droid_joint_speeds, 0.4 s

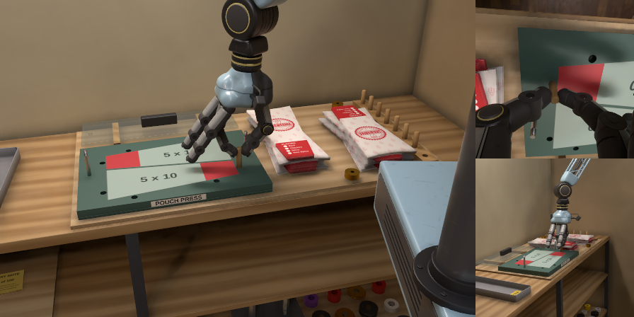R joints -26 39 21 110 -17 31 -50, 514 440 80, -2 8 -100, -29 95 8, 5, tips 0 -16 175, 30 107 171, 0 13 177, -30 107 171. Torso joints 569. Camera -432 396 582, 87 4 -49, 4 -100 -1

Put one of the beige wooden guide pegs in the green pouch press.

[-0.02, 0.04, -0.02, 0.00, -0.02, -0.04, 0.01, 1.00, 0.000, 0.000, 0.000, 0.000, 0.000, 0.000, 0.000, 0.000, 0.000, 0.000, 0.000, 0.000, -0.001]
